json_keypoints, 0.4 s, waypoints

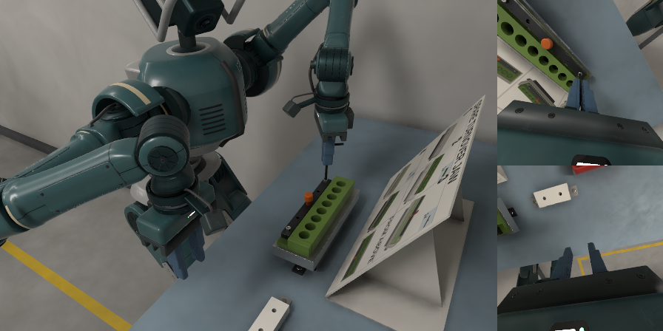R 311 -365 154, 0 0 -100, 1 -100 0, 30. L 369 25 142, -1 1 -100, -56 83 2, 5. Base. Camera 629 -627 586, -49 68 -55, 83 55 -6
{"right": {"points": [311.2, -364.2, 273.5, 310.8, -339.4, 153.4, 311.2, -389.6, 153.6]}, "left": {"points": [370.2, 23.5, 262.1, 361.9, 34.9, 142.3, 375.7, 14.6, 141.9]}, "base": [0.0, 0.0, 0.000]}

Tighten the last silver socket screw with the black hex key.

{"right": {"points": [311.5, -364.2, 273.3, 311.0, -339.5, 153.3, 311.4, -389.7, 153.4]}, "left": {"points": [370.3, 22.6, 258.5, 369.8, 34.5, 138.6, 367.2, 14.7, 138.3]}, "base": [0.0, -0.2, 0.000]}
